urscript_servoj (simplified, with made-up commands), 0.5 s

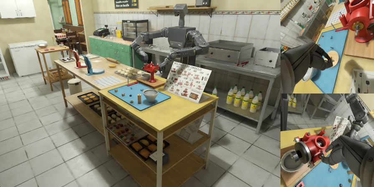R joints 89 14 -100 52 133 -76 -86, 570 -20 247, 0 0 -100, -44 90 0, 9, tips 13 25 104, 13 56 105, 6 37 62, -8 34 56, -18 33 50. L joints 67 57 -77 93 81 -47 -6, 570 244 191, -1 0 -100, -78 63 1, 3, tips 13 -28 105, 15 -49 106, 5 -38 52, -9 -36 47, -18 -35 43. Torso joints 896. Base. Camera 1752 1483 765, -54 -73 -42, -80 60 -3
right: servoj([1.5510, 0.2442, -1.7384, 0.9061, 2.3169, -1.3331, -1.5060])
right: rq_move(227)
right: set_thumb([0.013, 0.025, 0.104])
right: set_index([0.013, 0.056, 0.105])
right: set_middle([0.006, 0.037, 0.062])
right: set_ring([-0.008, 0.034, 0.056])
right: set_little([-0.018, 0.033, 0.050])
left: servoj([1.1648, 1.0032, -1.3439, 1.6217, 1.4112, -0.8238, -0.1033])
left: rq_move(247)
left: set_thumb([0.013, -0.028, 0.105])
left: set_index([0.015, -0.049, 0.106])
left: set_middle([0.005, -0.038, 0.052])
left: set_ring([-0.009, -0.036, 0.047])
left: set_little([-0.018, -0.035, 0.043])
set_torso([0.896])
set_base([0.000, 0.000, 0.0000])

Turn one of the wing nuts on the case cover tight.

right: servoj([1.5503, 0.2427, -1.7361, 0.9072, 2.3161, -1.3311, -1.5039])
right: rq_move(244)
right: set_thumb([0.013, 0.030, 0.103])
right: set_index([0.013, 0.052, 0.104])
right: set_middle([0.005, 0.037, 0.062])
right: set_ring([-0.009, 0.034, 0.056])
right: set_little([-0.018, 0.032, 0.050])
left: servoj([1.1649, 1.0038, -1.3438, 1.6226, 1.4109, -0.8236, -0.1028])
left: rq_move(255)
left: set_thumb([0.017, -0.044, 0.099])
left: set_index([0.016, -0.033, 0.099])
set_base([0.000, 0.000, 0.0002])
